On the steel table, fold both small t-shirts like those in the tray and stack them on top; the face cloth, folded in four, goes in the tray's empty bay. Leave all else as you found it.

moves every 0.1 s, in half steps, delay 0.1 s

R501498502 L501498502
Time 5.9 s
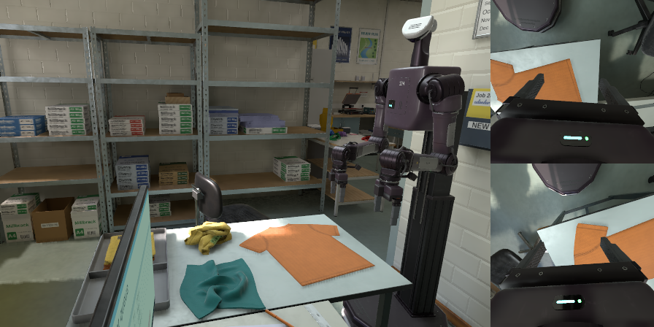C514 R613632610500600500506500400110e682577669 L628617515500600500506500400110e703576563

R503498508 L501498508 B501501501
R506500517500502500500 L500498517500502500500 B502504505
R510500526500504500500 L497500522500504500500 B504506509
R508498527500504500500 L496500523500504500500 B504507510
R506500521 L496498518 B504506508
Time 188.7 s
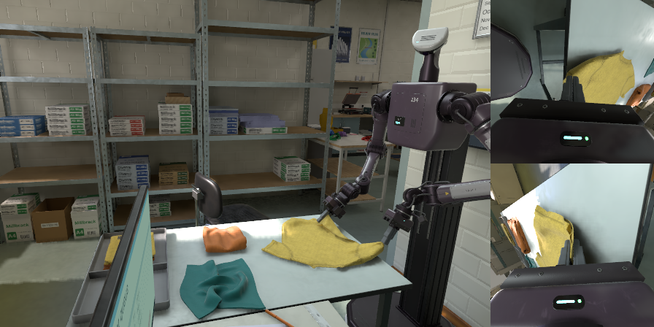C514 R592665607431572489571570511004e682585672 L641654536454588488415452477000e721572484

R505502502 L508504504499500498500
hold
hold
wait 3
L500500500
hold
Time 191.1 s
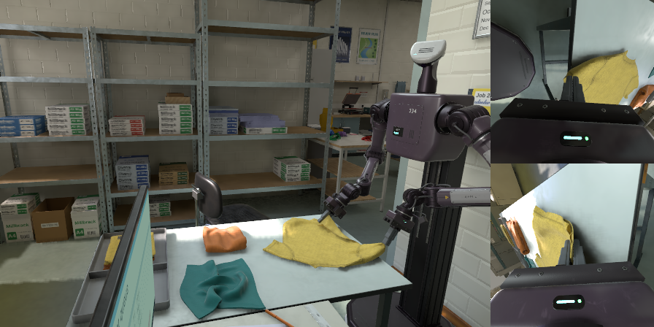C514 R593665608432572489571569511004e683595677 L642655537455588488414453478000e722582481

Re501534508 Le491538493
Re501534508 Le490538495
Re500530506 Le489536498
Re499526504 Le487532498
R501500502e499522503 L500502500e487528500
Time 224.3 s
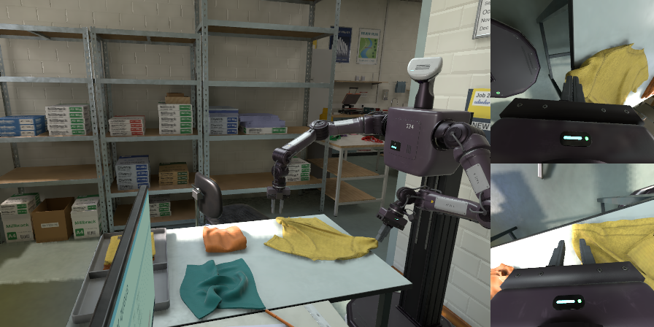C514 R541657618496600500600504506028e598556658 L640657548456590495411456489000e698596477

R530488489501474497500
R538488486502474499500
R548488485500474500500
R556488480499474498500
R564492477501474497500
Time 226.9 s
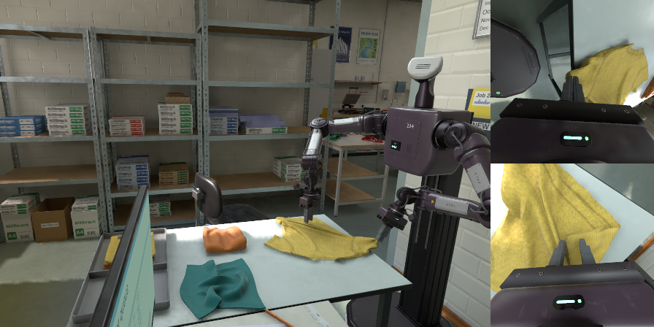C514 R579663605500600500570500571028e600556665 L640657548456590495411456489000e698596477

R502516499
hold
R501500502
hold
hold
hold
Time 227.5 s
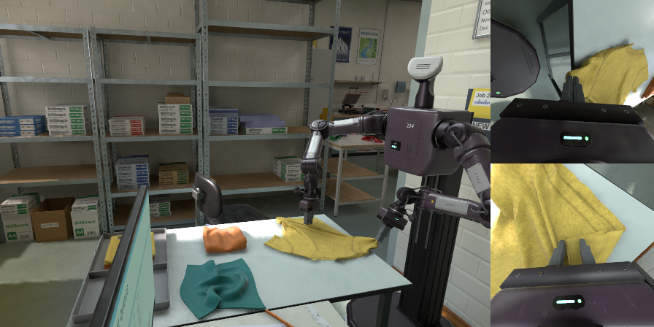C514 R579666605499600500570500571028e600557664 L640657548456590495411456489000e698596477

R502502499500500500497
hold
hold
hold
R503500501500500500497
hold
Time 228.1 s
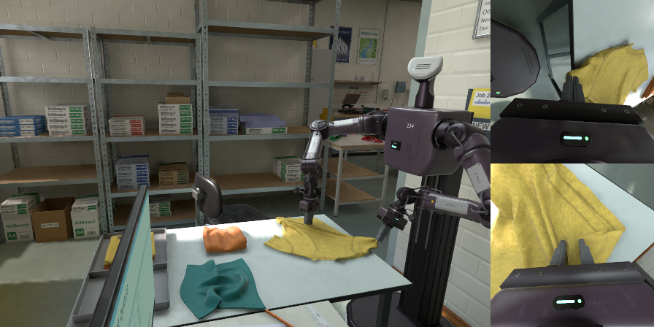C514 R579667605500600501570500571022e600557664 L640657548456590495411456489000e698596477

R501500502498500501497
hold
R502500499500500500497
R502500499
R502500499500500500497
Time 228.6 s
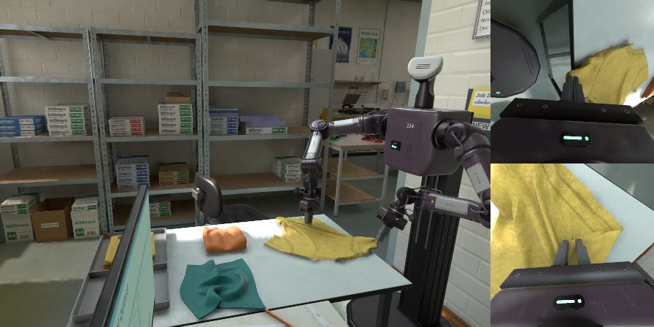C514 R579667605500600500570500572016e600557664 L640657548456590495411456489000e699596477

hold
R501500502500500500497
hold
R502500499500500500497
hold
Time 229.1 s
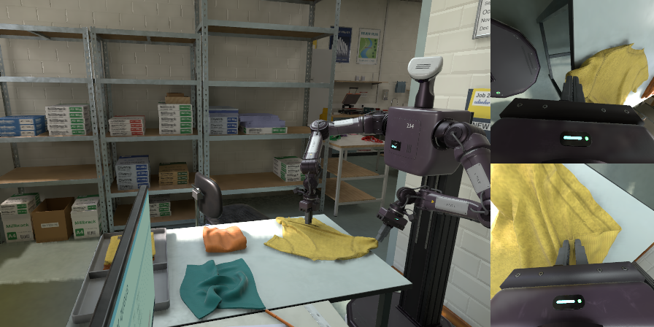C514 R579667605500600500570500571011e600557664 L640657548456590495411456489000e699596477

R502500499500500500497
hold
hold
hold
Le494498496
R501500502498500501504 Le484486485
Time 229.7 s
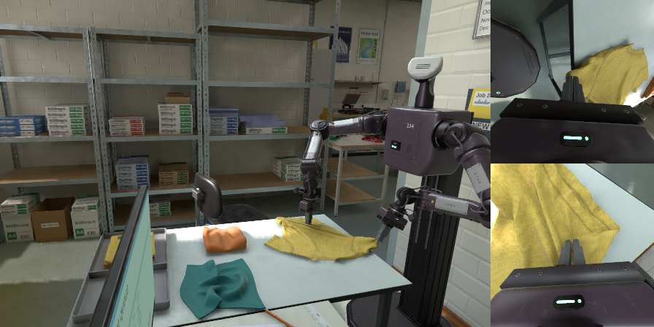C514 R579667605500600500570500571004e600557664 L640657548456590495411456489000e698596476

Le482478479
Le484476480
Le489478483
Le495480485
Le497482486
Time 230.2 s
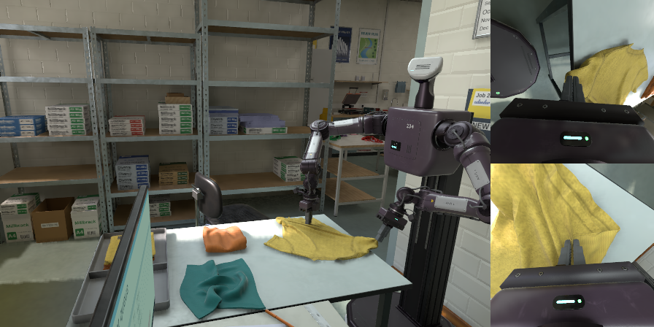C514 R579667605500600500570500571005e600557664 L640657548456590495411456489000e692589471

Re497494492 Le498484488
Le501486491
hold
Le501492496
hold
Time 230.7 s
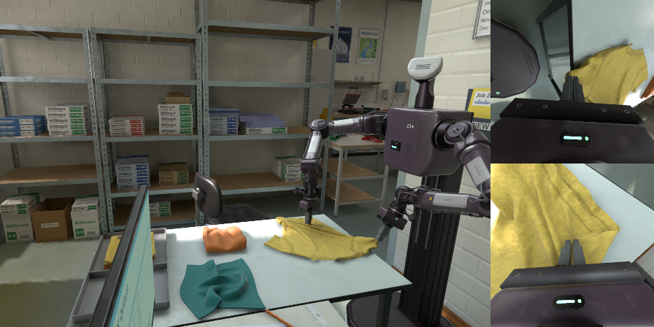C514 R579667605500600500570500571005e600556664 L640657548456590495411456489000e690585468

R503498501 L503498501
R501494504501502502500 L501494502e517506500
R499488504499506503500 L494488500
R500484506497508503500 L489484498
R499478509497512503500 L486480497501502502500
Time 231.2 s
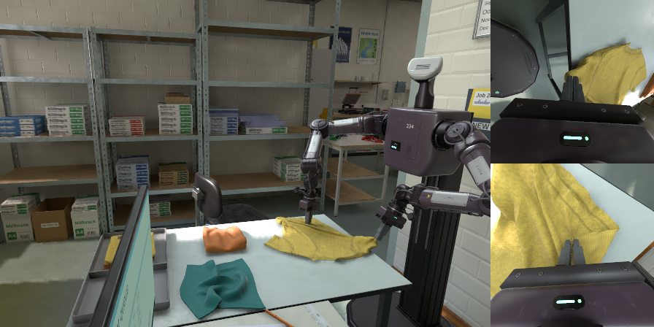C514 R579665606499600499572501569005e601556666 L638655548456590495411456489000e696587469

R498474511498516505500 L478472497
R498468511496518506500 L469466496499502504500
R497464514494520506500 L463460492499502504500
R493460517495522508500 L454450491498502505500
R494454519495524510500 L451446488498500505500
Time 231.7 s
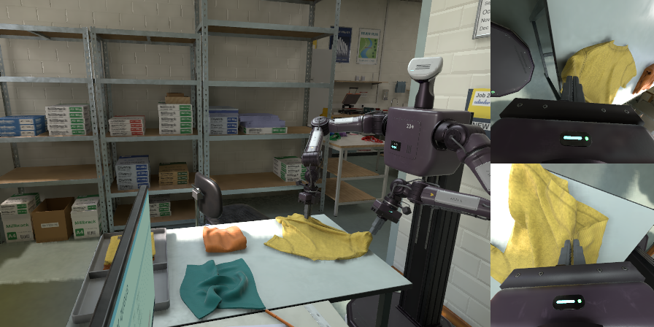C514 R578658609494600496581507558004e603553673 L631647547454589496412454491000e710595477

R492450518493526511500 L440438486498500507500
R490448519492526513500 L437436485499500509500
R487446517493526515500 L435432485499502509500
R486444514493526515500 L433428484499502509500
R484444508493520517500 L433428486499500509500
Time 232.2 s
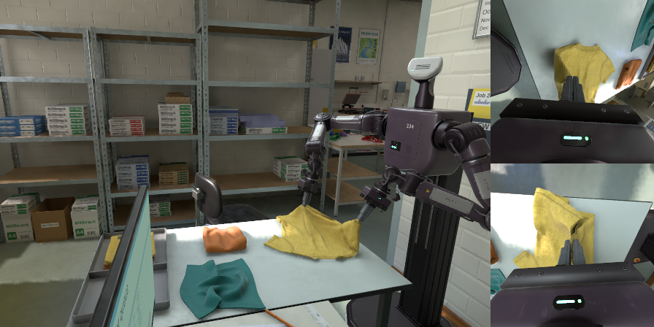C514 R575644614480598493591521536004e609549684 L615631544449586496414449493000e717612503

R482442504494516519500e514478516 L433428486498500511500
R478442504497514520500 L433428486498500513500
R475442503497514520500 L433428486498502513500
R472440499495512521500 L434426488498502513500
R470440500495512521500 L436426489498500513500
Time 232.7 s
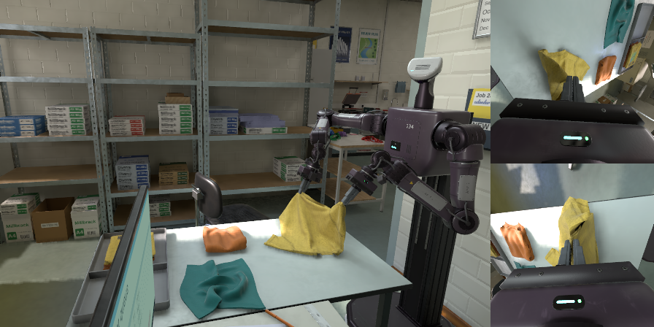C514 R568627616460591493589541518004e614543690 L594609540440580496420440494000e693619522

R468438499497512520500 L436426487499500515500
R467438497497510520500 L438428486499502515500
R466436495497508520500 L438428486499502515500
R466434495499506520500 L438426486499500515500
R463434492500504517500e491474486 L440426486500500517500
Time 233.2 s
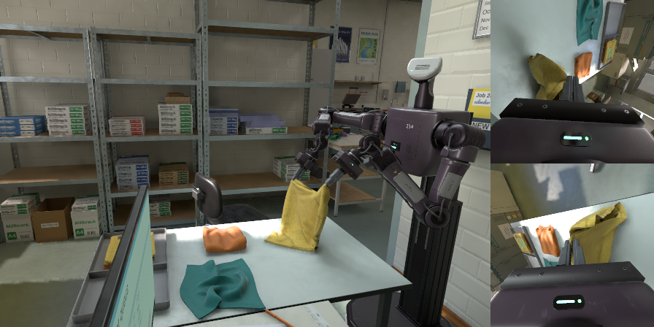C514 R559612616444583494582556509004e615540691 L577591537431572496428431496000e676617527

R459434492500504517500 L440428486498500518500
R458432490498504518500 L440428486498500518500
R458432490499504520500 L440428486500502517500
R456430490499506520500 L440428486499502515500
R455430489498504518500 L440426486499500515500
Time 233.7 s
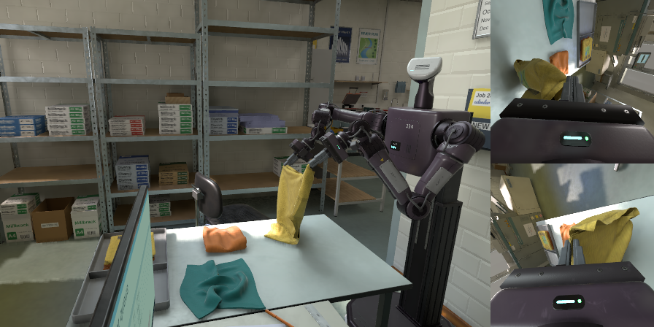C514 R547594614431572496572569505004e613535688 L559571534421561496439421497000e658608528

R455430487498502518500 L440426486499500515500
R455428487500502517500 L441428485499500515500
R457432488499500515500 L444432486498500513500
R459436487498500513500e495482487 L447438487498500513500
R462444488500500513500e495480485 L453444487500500513500
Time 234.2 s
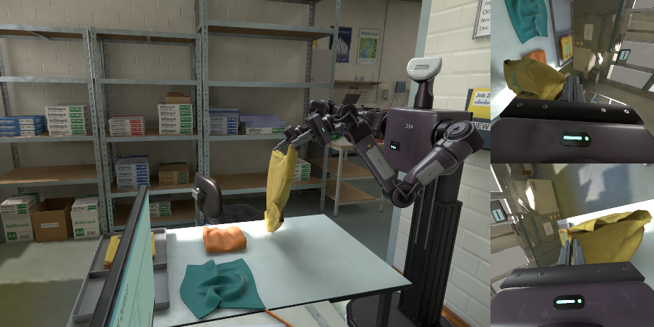C514 R532573611420559496559581503004e611529684 L539550531413549496451413498000e641593526

R466450489500500513500 L460450489500500511500
R473456491500500511500 L467458491499500509500
R478462493499500509500 L471464491500500506500
R483468493498500507500 L478470493500500506500
R487476494499500504500 L485476495
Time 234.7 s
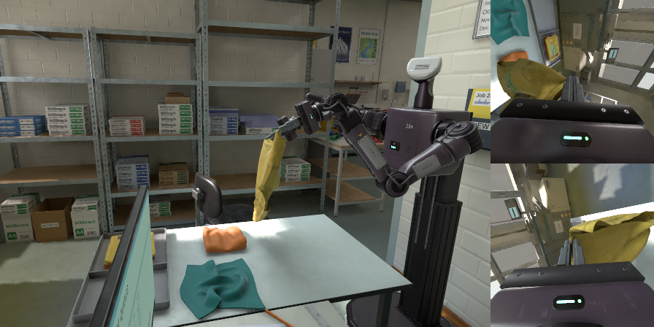C514 R523561609414552496552586502004e610527681 L528538529410543496457410498000e635584525

R492484496501500504500 L492484495499500504500
R497490497 L497490497
R501494497 L501496497
R503496497
hold
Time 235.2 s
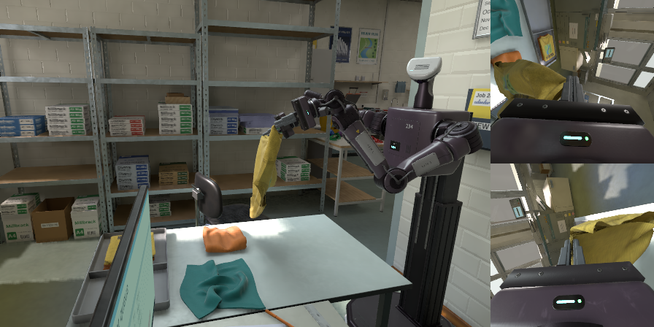C514 R521558608413550496550587503004e609526680 L526536528409541496459409498000e634582525

hold
hold
hold
L503500497
L504500494
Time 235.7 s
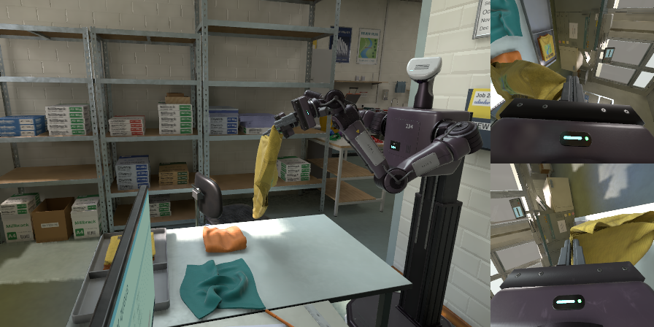C514 R521559608413550496550587503004e609526680 L526536528409540496460409498000e634582525

hold
R506496498
hold
hold
hold
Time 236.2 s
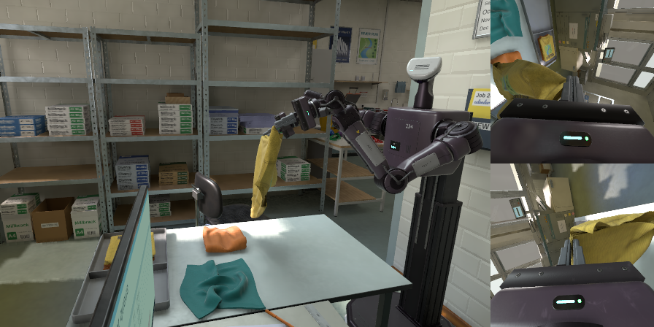C514 R521558608413550496550587503004e609526680 L526536528409541496460409498000e634582525

hold
hold
hold
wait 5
R504502499498500501500
R506504498496500499500 L506496500
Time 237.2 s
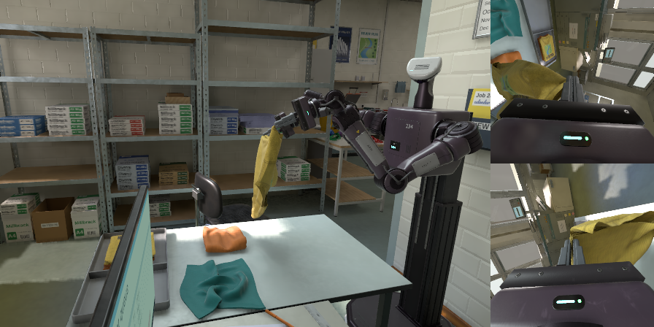C514 R521558608413550496550587503004e609526680 L526536528409541496460409498000e634582525

R509510497491500499500 L509494501500498500500
R513516495487502498500 L511494502
R516522496482502498500 L516494503
R519528493480502497500 L518492504501498502500
R524534489475502496500 L522490507
